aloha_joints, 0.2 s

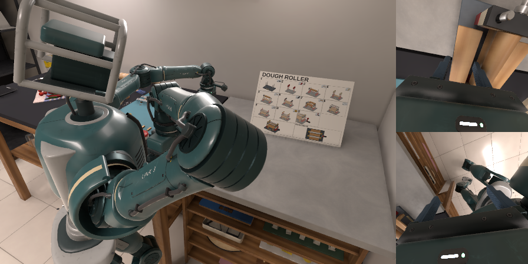R joints 152 40 -104 140 -38 76 -36, 200 -120 1133, 0 -1 -100, -84 -54 1, 110. L joints 95 50 -94 64 -87 90 -39, 564 395 991, 1 -1 -100, -80 -60 0, 53. Torso joints 405. Base. Camera 45 -626 1573, 36 77 -52, 91 -42 0
[1.652, 0.864, -1.648, 1.119, -1.513, 1.570, -0.673, 0.48, 2.652, 0.697, -1.821, 2.445, -0.659, 1.332, -0.620, 1.00, 0.405, 0.000, 0.000, 0.000]

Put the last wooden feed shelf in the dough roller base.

[1.717, 0.855, -1.628, 1.097, -1.505, 1.651, -0.684, 0.48, 2.651, 0.697, -1.822, 2.444, -0.659, 1.332, -0.620, 1.00, 0.405, 0.000, 0.000, 0.000]
